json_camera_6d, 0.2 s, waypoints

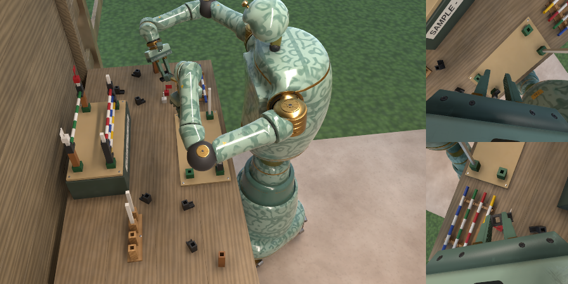R -214 -315 1685, 32 86 39, -77 48 -43, 21. L -106 -108 1382, -11 56 82, 76 -48 44, 30. Base. Camera 1188, 0 -67 -74
{"right": {"position": [-0.214, -0.315, 1.685], "rotation": [0.557, 0.159, -0.815, -0.766, 0.476, -0.431], "gripper": 0.021}, "left": {"position": [-0.106, -0.108, 1.382], "rotation": [-0.642, -0.670, 0.373, 0.758, -0.482, 0.439], "gripper": 0.030}, "base": [0.000, 0.000, 0.000]}

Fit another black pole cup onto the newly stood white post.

{"right": {"position": [-0.188, -0.308, 1.659], "rotation": [0.655, 0.074, -0.752, -0.649, 0.563, -0.511], "gripper": 0.013}, "left": {"position": [-0.128, -0.070, 1.347], "rotation": [-0.745, -0.598, 0.295, 0.651, -0.558, 0.514], "gripper": 0.030}, "base": [0.000, 0.000, -0.001]}
